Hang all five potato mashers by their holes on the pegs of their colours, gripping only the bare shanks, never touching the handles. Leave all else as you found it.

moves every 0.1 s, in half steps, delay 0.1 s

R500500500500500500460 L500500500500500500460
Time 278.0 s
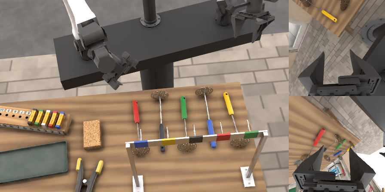C556 R467770455557582490569459560075 L578763487501588452429534561075

R509500486498506502460 L503502497499500496460
R523500462497516503464 L504504493498498489470
R544506434496528507500 L504502484497500479500
R567510404495538511500 L499498475493504470500
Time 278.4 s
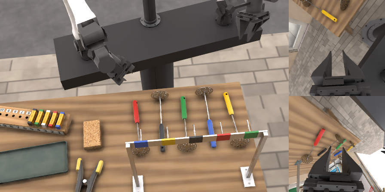C556 R467771455556582490570459558033 L578763487501588452429535561032

R591514379493548511500 L493492466488508460500
R611514363491554512500 L491486459484512453500
R620518359490558510500 L486482454482514451500
R624522358490562510500 L484478451481516449500
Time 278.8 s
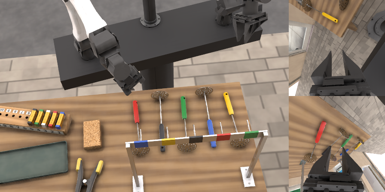C556 R477774444549585483580464548033 L574762483509585448440547565032

R624526360490562508500 L482480451481518449500
R620526361488564506500 L479482450483518449500
R614530366489564504500 L479486450483520449500
R609536373490564506500 L474486451483522447500
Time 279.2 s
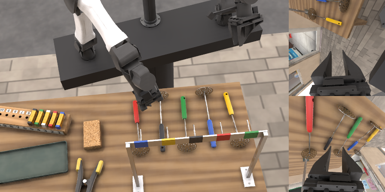C556 R493777427540587471590469530033 L568759478518578440460562568032

R605538380491560504500 L474486451484524445500
R604538386489556502500 L470484452482526445500
R589534405492546500500 L468480452480526444500
R572530428494536499500 L465478453480526444500
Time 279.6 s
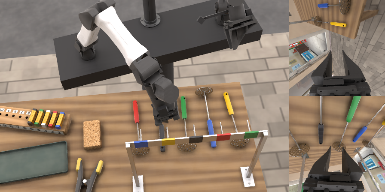C556 R508781411532585458595470510033 L562757473525570433482572567032

R549524454 L467480456481526447500
L469484458482524451500
L473488465486520460500
R507510497502506502500 L477496474491516469500
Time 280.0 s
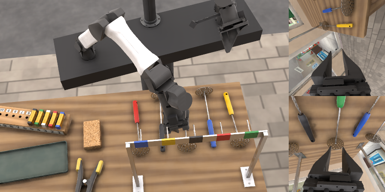C556 R516783404528583452595468501033 L556755468528559425506577563032

L486500482493512478500
L492504490
hold
hold
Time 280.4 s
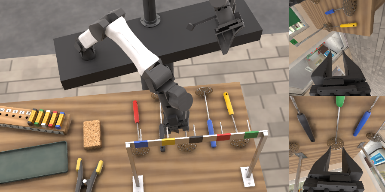C556 R516783404527583452595469500033 L553754465528554421516579560032

R506512501 L501506496499500494500
R508526500500502500500
R511544496498502500500 L500506498
R517562498498502498500
R519582498497502497500
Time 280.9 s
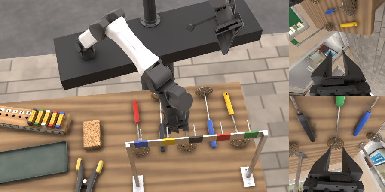C556 R516783403528583452595468500033 L553754465529554421517578560032

R517602506
R514608511502502500500
R514600511
R515582507502502500500
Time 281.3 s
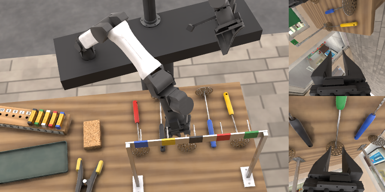C556 R517791403528582451595467500033 L553754465529554421518578560032

R519554498498502498500
R523532491497502497500
R521520488
R519514490497502497500
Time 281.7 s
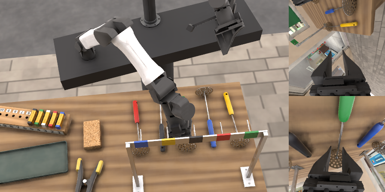C556 R519799404529583452595467500033 L553754465529554421518578560032

hold
hold
R516502491
R516502491497502497467
hold
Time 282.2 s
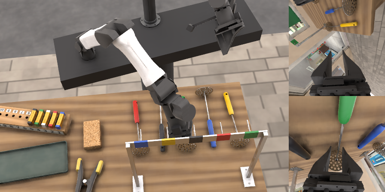C556 R519800403528583451594467500033 L553754465529554421518578560032

hold
hold
R513506495
hold
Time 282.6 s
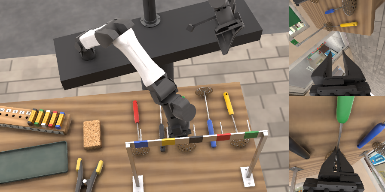C556 R519800403529582451594467500004 L553754465529554421518578560032

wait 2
R508470494497502497500
R501434494497502493500
R496408501505508489500
R491384510514512485500
R489356522524520477500
R491336529529526470500
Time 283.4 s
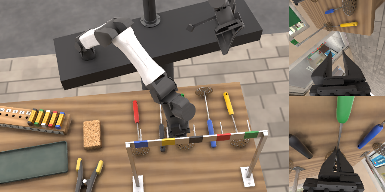C556 R517797405527584454595468497004 L553754465529554421518578560032

R487334532537534465500
R481346539543536463500
R479368547549538464500
R478388550553538467500 L499500496499500496500
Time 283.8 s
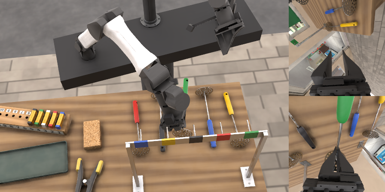C556 R516780407533586461589458482004 L553754465529554421518578560032

R480404553557536468500 L493478478490500491500
R485410550557536468500 L481454457479500485500
R487412546555536467500 L457440435468504476500
R490412543555536467500 L431430417460508468500
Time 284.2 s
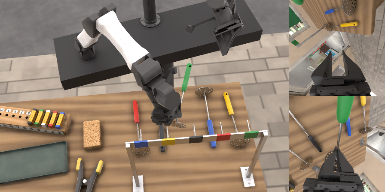C556 R512772413537590475580456460004 L553754464530552420520578559032

R491414539555538467500 L406422407455512463500
R492418535554538469500 L391422401452516460500
R492430535556538472500 L384428404452516458500
R490446537557538476500 L382430406452516456500
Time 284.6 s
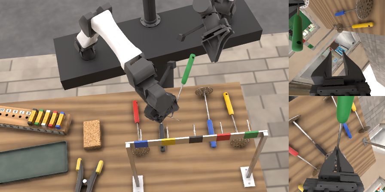C556 R510768417542590490569461439004 L541751455530538413538580548032

R489466532560536481500 L383432408454516457500
R489482528561536483500 L383434410454518457500
R488490526563536484500 L383434412455520455500
R489494522565538486500 L380438413457524455500
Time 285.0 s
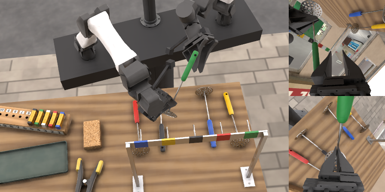C556 R508765420547588503557472423004 L525749444527520406558575532032

R490498518567540486500 L381446420459524456500
R488502516571542487500 L388454425462522459500
R489506514570542489500 L405468440471520467500
R487508511568540491500 L424478454477516476500
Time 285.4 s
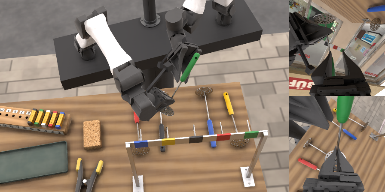C556 R506763421553584514543487411004 L511748434520503402574565517032

R488508509557534494500 L447482472
R490508508544526496500 L467484482
hold
R496506507 L483484494494504499500
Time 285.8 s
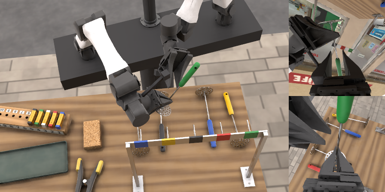C556 R504764421557579522530505405004 L505747430515496401580559510032

hold
hold
R497508503515504497500 L498506483503496503500
L507522469511488505500
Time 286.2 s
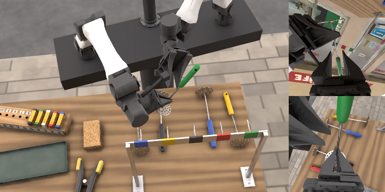C556 R504764421558578524528508404004 L505747429515495401580559509032

L509522451515484507500
L508522438516482510500
L507520432515486507500
L505516433511492505500
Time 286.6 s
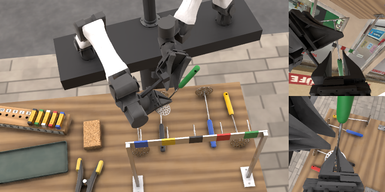C556 R504764422558578525528510405004 L504746424519498402578562514032

L504516446
L503516460507500497500
L500518471
L498516481505502495500
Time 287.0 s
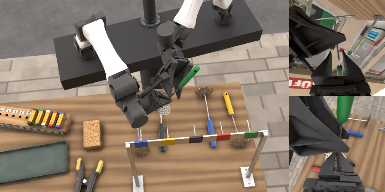C556 R504764422558578525528510405004 L506746418522501403576563518032

hold
hold
hold
L498510491503502497468
hold
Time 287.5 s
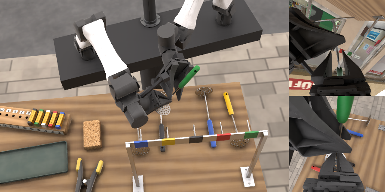C556 R504764422558578525528511405004 L506747417522501402576562518032

hold
L496508491502502498500
hold
hold
R502508502507502497516 L496502491500500500500
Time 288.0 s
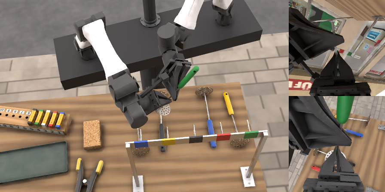C556 R504764422558578525528511404004 L506747417522501402577562518003

R500512502508502500520 L494496490500500502500
L494494490
hold
hold
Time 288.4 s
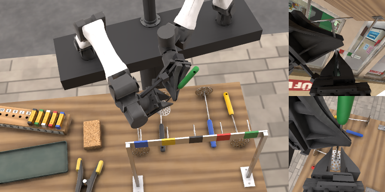C556 R504764422558577525528511404024 L506747417522502402577561518003

R498512502
R488506499506500501500
R474498496504496501500
R453492489501494504500
R433480481495490505500 L498492489498500502500
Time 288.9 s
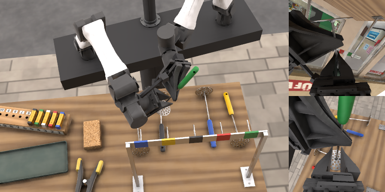C556 R503764422557578526528512405024 L506747417522502402577561519003

R417456475481486502500 L510498482499500494500
R404438478467480499508 L529504472504498482500
R395448493459470499500 L563512457509494469500
R391462510453464500500 L598518440516490458500
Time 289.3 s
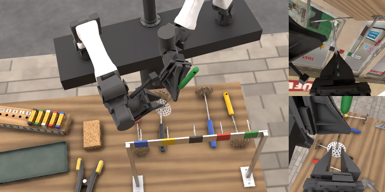C556 R494760418557579524530507405032 L507748416522502403578560519003

R399470520445456500500 L627524428520486449500
R413490530445452500500 L645528420523484444500
R444526547450446503500 L654530418523482442500
R480558553456444504500 L654532418523482442500
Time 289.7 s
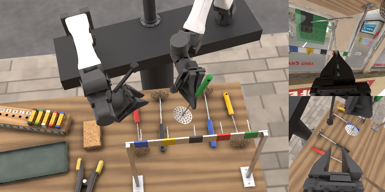C556 R481756420555582517543489410032 L524750408530504405585543529003

R517584553457446507500 L650526417521482443500
R548596544459452509500 L646520416518482449500
R573600531460460512500 L626522422518486455500
R585596513463468510500 L604526431519488463500
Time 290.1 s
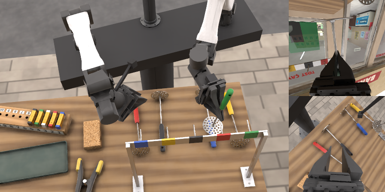C556 R482767428549585518561482423032 L545755398541505409589521541003

R577568493466480507500 L571522440
R562542479470488504500 L542520452
R542528477 L519514461509500490500
L505508468
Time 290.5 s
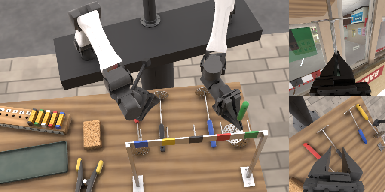C556 R493774430546588512571472435032 L557757391547505412588508547003

hold
R507514487497502503500
hold
hold
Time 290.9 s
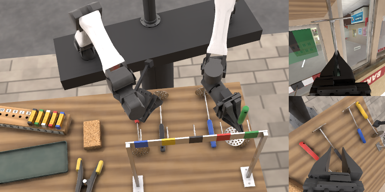C556 R494775429545589509571470436032 L557758388547506412588507547003

L496490489494496499500
L494480488488492497500
L495478487484488496500
L502478484482484496500
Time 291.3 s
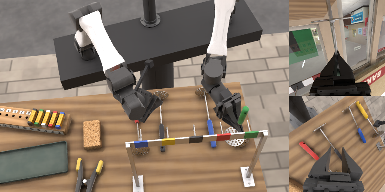C556 R494775429545589509571471436032 L557758388547506412588506547003

L500478484480484496500
L500478484482482496500
L502480484482482496500
L501480486482482496500
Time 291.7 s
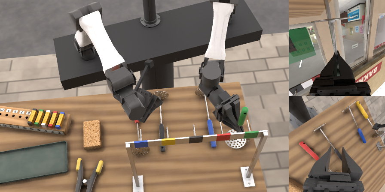C556 R494775429545589509571471436032 L557758387552501415585506552003

L503484486482482496500
L501486488484484498500
L499490487486486499500
L496492489
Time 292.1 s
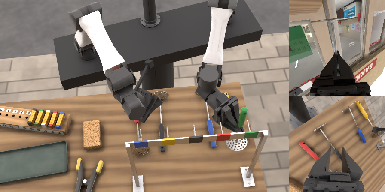C556 R494775429545589509571471436032 L558758386557497418582506557003

L494488490490492500500
hold
L494486492
hold
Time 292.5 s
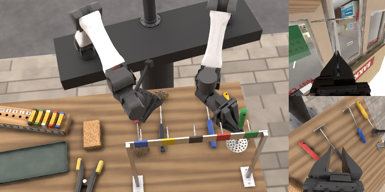C556 R494775429545589509571471436032 L558758385560496420580506560003

hold
L500494490494500501500
L505500487496502499500
L507502485498502498500
L510504484500502498500
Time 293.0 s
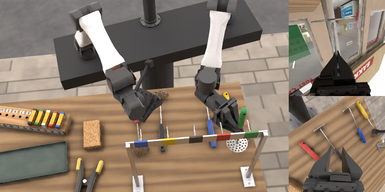C556 R494775429545589509571471436032 L558758385560496420580506560003

hold
hold
L505500487
hold
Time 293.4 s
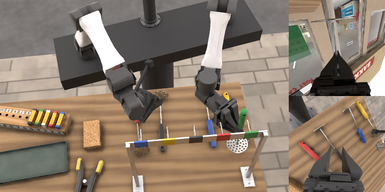C556 R494775429545589509571471436032 L559759385560496420580506560003

L503496488500500500500
L500472490495500505500
L498452489490502510500
L498474483493502511500
L498502475498502508500
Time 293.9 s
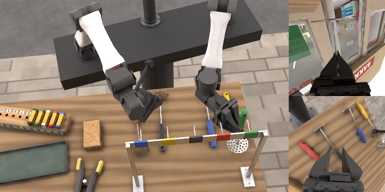C556 R494775429545589509571471436032 L559758384560496420580506560003

L500508465
L501508457
L503516458
L506524464502500502500
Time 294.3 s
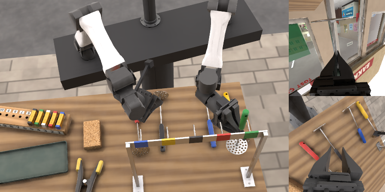C556 R494775429545589509571471436032 L559756382560496420580510559003

L506522473
hold
hold
hold
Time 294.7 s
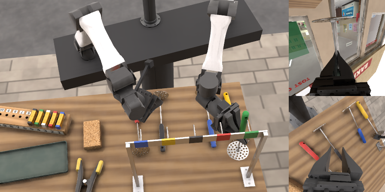C556 R494775429545589509571471436032 L559757379560495420579513560003

L498480502493500503500
L493448515484498507500
L492440527482498508500
L491440539
L496440546482498506500
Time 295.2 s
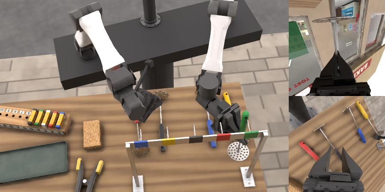C556 R494775429545589509571471436032 L558757379561496421579513560003

L493434548
L493434539480500506500
L495440532
L497448524
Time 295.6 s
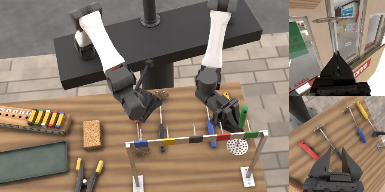C556 R494775429545589509571470436032 L558756384561496421579513560003

hold
L497456512
hold
hold
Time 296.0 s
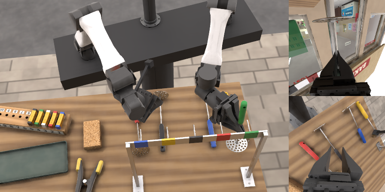C556 R494775429545589509571470436032 L558755386561495421579514560003

L495452505492498506500
L493452503496496507500
L493458503502494509500
L493462505508494508500
L492460506510492509500
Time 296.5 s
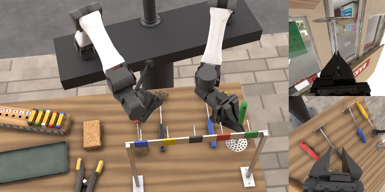C556 R494775429545589509571470436032 L558756387562497421578514561003

L491456510510492509500
L493452511
L494446509
hold
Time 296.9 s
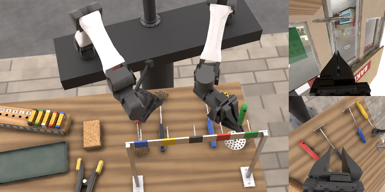C556 R494775429545589509571470436032 L557757387563504423577510563003

hold
hold
L496444501
L496448499488498506500
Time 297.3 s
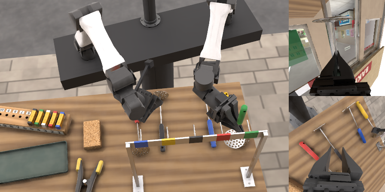C556 R494775429545589509571470436032 L557757388564507423576508564003

L502474492493498505500
L507502487497500503500
L510510484500500502500
L510514484
hold
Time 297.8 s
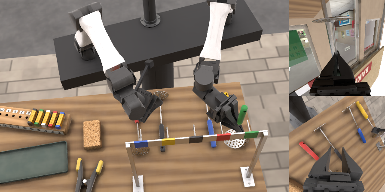C556 R494775429545589509571470436032 L558757388564507424576508565003

L505514485
L505512487
L503508486500500502500
L503502488
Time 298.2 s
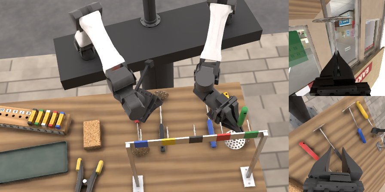C556 R494775429545589509571470436032 L558759387564508424576507564003

hold
L503500488
L501502486500502502500
L500502482
L499502475502504502500
L499502469
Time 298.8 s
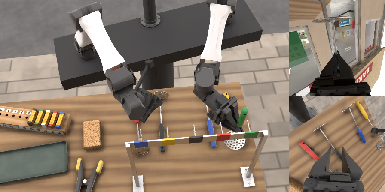C556 R494775429545589509571470436032 L558759387564508423576507564003

L500504463
L503506460
L503508460500500502500
L504508464500500502500
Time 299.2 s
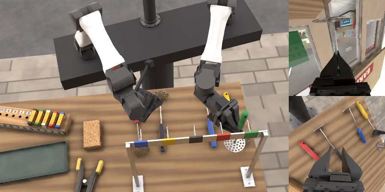C556 R494775429545589509571470436032 L558758384563508423577507563003

L504508472
hold
hold
hold
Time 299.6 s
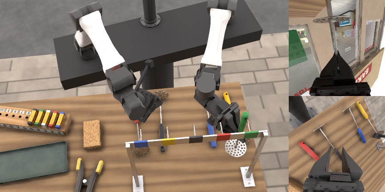C556 R494775429545589509571470436032 L558758381564508423576509564003

L500476502491500504500
L494448517482498506500
L493440531482498508500
L492440543
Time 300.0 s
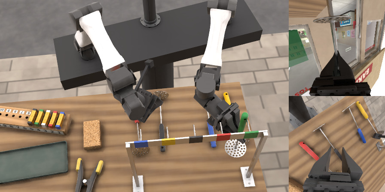C556 R494775429545589509571470436032 L557758380563508423576510564003

L494436544
L494430536
L492432525
hold
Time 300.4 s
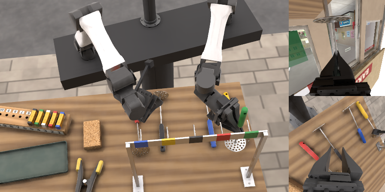C556 R494775429545589509571470436032 L557757386563508423576510564003

hold
hold
L497488503497496503500
L496510501506492501500
